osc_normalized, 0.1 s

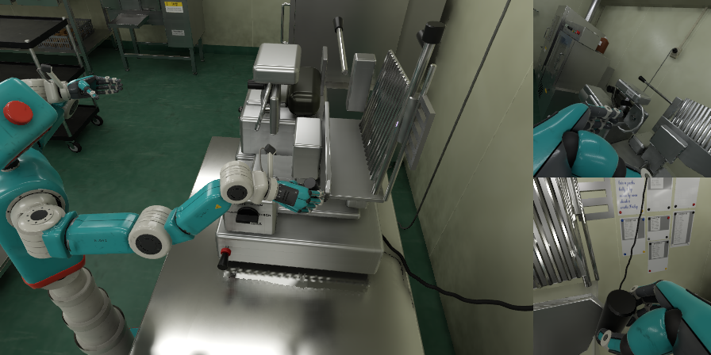R 489 -443 403, 85 10 -51, 16 -98 8, 21, tips 10 15 82, 14 46 83, 3 46 83, -8 42 80, -18 44 72. L 282 51 486, 48 -87 -8, -87 -48 -1, 63, tips 10 8 81, 14 -69 82, 3 -70 83, -8 -70 80, -19 -69 68. Camera 101 -779 900, 46 58 -67, 78 -62 0

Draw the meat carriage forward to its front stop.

[-0.004, 0.009, 0.002, 0.000, 0.000, 0.000, 0.91, 0.006, 0.027, -0.025, 0.000, -0.019, -0.010, 0.000, -0.011, -0.004, 0.000, 0.000, 0.000, 0.000, 0.000, 0.000, 0.001, 0.003, 0.000, 0.000, 0.000, 0.000, -1.00, 0.000, 0.000, 0.000, 0.000, 0.000, 0.000, 0.000, 0.000, 0.000, 0.000, 0.000, 0.000, 0.000, 0.000, 0.000]
